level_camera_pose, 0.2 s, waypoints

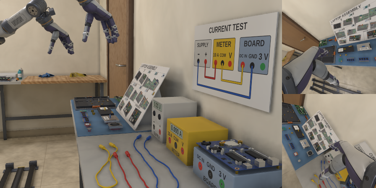R -159 -38 1040, 0 100 0, 70 0 71, 96, tips 15 -12 123, 21 106 124, 4 106 125, -13 107 122, -28 104 102. L -382 11 1336, 0 100 0, -70 0 -71, 96, tips 15 12 123, 21 -106 124, 4 -106 125, -13 -107 122, -28 -104 102. Base. Camera 1138, 0 16 99, 100 -1 0
R460491510500600500570500571096t500500500i500500500m500500500r500500500l500500500 L404503584500600500430500429096t500500500i500500500m500500500r500500500l500500500 B500500500

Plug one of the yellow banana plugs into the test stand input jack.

Rm500499500
